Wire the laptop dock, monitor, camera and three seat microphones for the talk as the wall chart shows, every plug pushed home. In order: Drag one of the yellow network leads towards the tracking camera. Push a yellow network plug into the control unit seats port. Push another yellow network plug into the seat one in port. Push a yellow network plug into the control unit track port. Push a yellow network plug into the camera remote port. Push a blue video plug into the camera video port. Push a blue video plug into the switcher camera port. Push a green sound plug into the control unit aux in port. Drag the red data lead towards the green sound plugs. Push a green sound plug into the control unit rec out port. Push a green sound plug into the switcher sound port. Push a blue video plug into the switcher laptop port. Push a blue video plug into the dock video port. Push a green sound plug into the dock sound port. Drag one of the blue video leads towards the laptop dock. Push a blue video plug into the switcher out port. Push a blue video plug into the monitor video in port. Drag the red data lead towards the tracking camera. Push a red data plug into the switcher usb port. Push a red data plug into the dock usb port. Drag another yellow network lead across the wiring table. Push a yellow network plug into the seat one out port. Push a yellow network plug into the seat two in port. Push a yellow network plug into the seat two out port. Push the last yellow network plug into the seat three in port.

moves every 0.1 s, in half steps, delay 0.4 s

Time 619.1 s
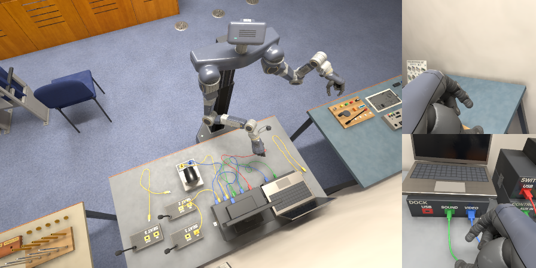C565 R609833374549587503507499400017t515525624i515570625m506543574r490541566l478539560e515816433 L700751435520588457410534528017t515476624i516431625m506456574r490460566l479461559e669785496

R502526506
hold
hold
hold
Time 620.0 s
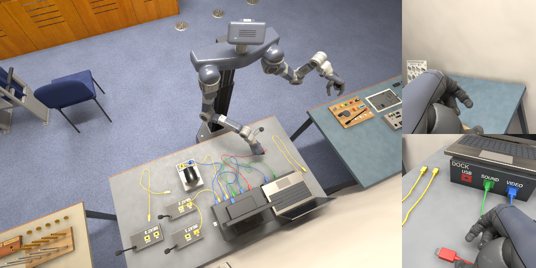C565 R613855385546587519537501407017t515525624i515570625m506543574r490541566l478539560e511817439 L700751435520588457410534528017t515476624i516431625m506456574r490460566l479461559e669785496

R518542507498498498500
R522544509
R518534507
R512526506
R508520506
R504510504
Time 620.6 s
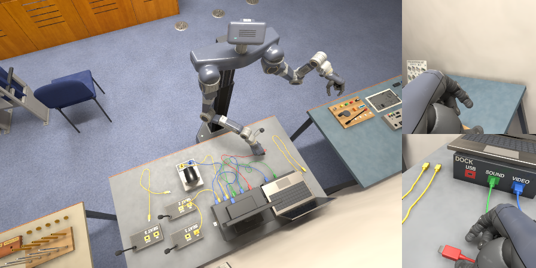C565 R615860386546587519538500408017t515525624i515570625m506543574r490541566l478539560e511817438 L700751435520588457410534528017t515476624i516431625m506456574r490460566l479461559e669785496

hold
hold
Rt500503500i500496500
Rt500504500i500495500
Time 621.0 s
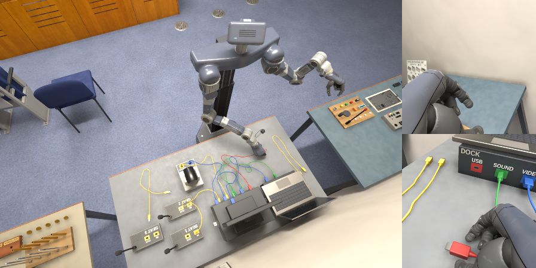C565 R619866387546586519538500408017t515525624i515570625m506543574r490541566l478539560e513817436 L700751435520588457410534528017t515476624i516431625m506456574r490460566l479461559e669785496

Ri500495500
Rt500503500i500495500
Rt499503500i500495500
Rt500503500i501494500
Rt500503500i501494500
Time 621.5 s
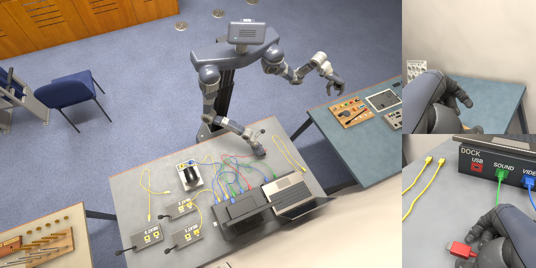C565 R619866387547586519538500408012t515527624i515566626m506543574r490541566l478539560e513816436 L700751435520588457410534528017t515476624i516431625m506456574r490460566l479461559e669785496

Rt500501500i500498500
Rt501507498i501492497r500500499l500501499
Rt501515495i502485494m500500497r500500497l501500497
Rt502521492i504479491
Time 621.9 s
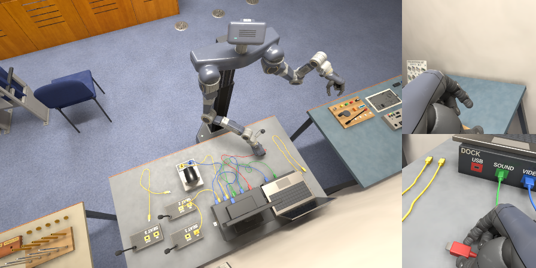C565 R619866387547586519538500408007t515530624i516561626m506543574r490541566l478539560e513816436 L700751435520588457410534528017t515476624i516431625m506456574r490460566l479461559e669785496

Rt502520493i503481492m500500497r500500497l501501497
Rt502520493i503480492m500500497r500500497l501501497
Rm500500497r500500497
Rm500500497r500500497l500500498
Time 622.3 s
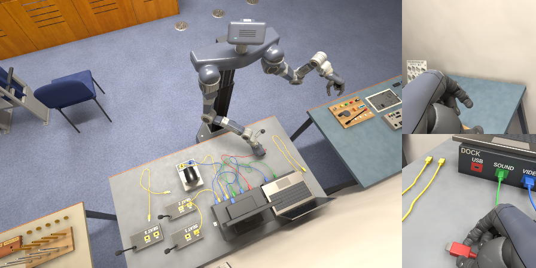C565 R619866387547586519538500408005t515531624i516559625m506543572r490541565l479539558e513817436 L700751435520588457410534528017t515476624i516431625m506456574r490460566l479461559e669785496

R498494500
R496472498500502500500m500500497r500500497l500500498
R496444494500506500500
R491416482500512500500
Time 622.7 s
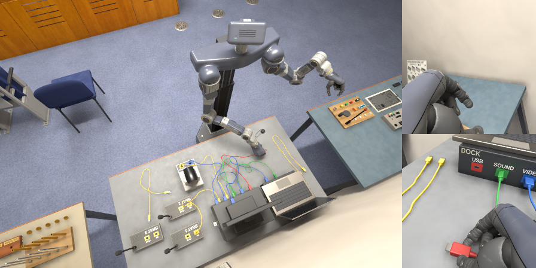C565 R619866387547586519538500408004t515532624i516559625m506544569r490540561l479540555e513817436 L700751435520588457410534528017t515476624i516431625m506456574r490460566l479461559e669785496

R487396468500520500500m500500497r500501498l500501499e505496478
R482390453500528500500
R480394443500532500500
R480398437500536500500m500501499r499501499l500501499
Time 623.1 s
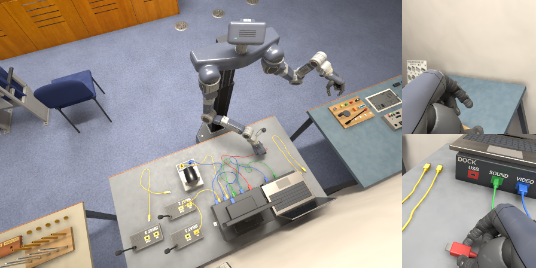C565 R618855385547586517534500406004t515532624i516559625m506544566r490540558l479540552e513817436 L700751435520588457410534528017t515476624i516431625m506456574r490460566l479461559e669785496

R477400429500538500500
R475402427500540500500
R475406425500540500500r500502499
R475410427500540500500
